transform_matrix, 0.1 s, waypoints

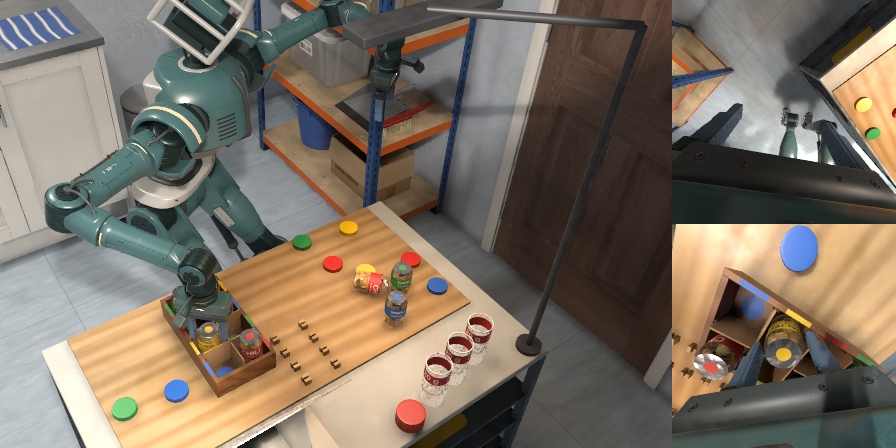R 300 -539 93, 2 0 -100, -99 -16 -2, 60. L 461 264 252, 0 0 -100, 0 -100 0, 110. Base. Camera 842 -1372 1292, -22 71 -67, 94 33 4
right matrix: 0.164 -0.986 0.016 0.300 -0.986 -0.164 0.000 -0.539 0.003 -0.015 -1.000 0.093; gripper: 0.060
left matrix: 1.000 0.003 0.000 0.461 0.003 -1.000 -0.001 0.264 0.000 0.001 -1.000 0.252; gripper: 0.110
base: 0.000 0.000 0.000

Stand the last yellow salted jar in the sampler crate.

right matrix: 0.164 -0.986 0.013 0.300 -0.986 -0.164 0.000 -0.539 0.002 -0.013 -1.000 0.094; gripper: 0.063
left matrix: 1.000 0.002 0.000 0.461 0.002 -1.000 -0.001 0.264 0.000 0.001 -1.000 0.252
